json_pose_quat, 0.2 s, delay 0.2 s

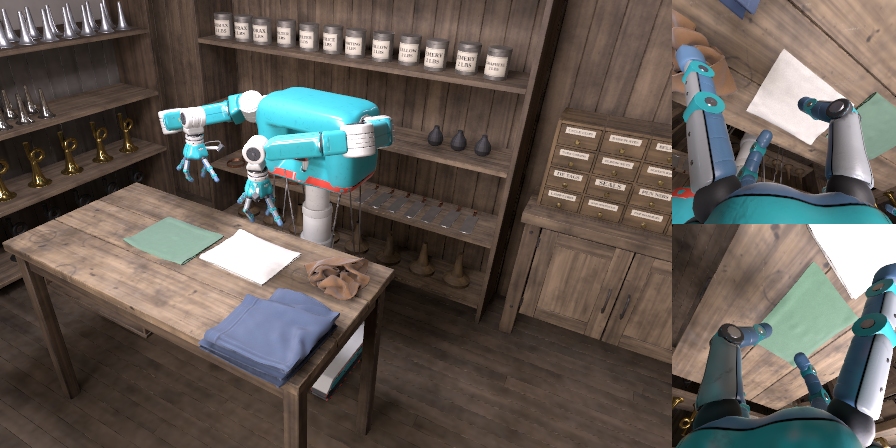R 369 -277 1020, 7 0 -100, 100 -2 6, 39, tips 0 -26 123, 96 0 108, 0 26 123, -92 0 112. L 480 97 1031, 0 0 -100, 98 -19 0, 45, tips 0 29 123, 92 0 112, 0 -29 123, -96 0 108. Base. Camera 1506 957 1774, -75 -43 -50, -51 86 3
{"right": {"position": [0.369, -0.277, 1.020], "rotation": [0.022, 0.713, 0.700, 0.024], "gripper": 0.039, "thumb": [0.000, -0.026, 0.123], "index": [0.096, 0.000, 0.108], "middle": [0.000, 0.026, 0.123], "ring": [-0.092, 0.000, 0.112]}, "left": {"position": [0.480, 0.097, 1.031], "rotation": [0.000, -0.771, -0.636, 0.001], "gripper": 0.045, "thumb": [0.000, 0.029, 0.123], "index": [0.092, 0.000, 0.112], "middle": [0.000, -0.029, 0.123], "ring": [-0.096, 0.000, 0.108]}, "base": [0.000, 0.000, 0.000]}

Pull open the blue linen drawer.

{"right": {"position": [0.335, -0.351, 1.005], "rotation": [0.046, 0.706, 0.705, 0.046], "ring": [-0.096, 0.000, 0.108]}, "left": {"position": [0.482, 0.087, 1.024], "rotation": [-0.002, -0.818, -0.575, -0.001], "index": [0.096, 0.000, 0.108], "ring": [-0.096, 0.000, 0.109]}}
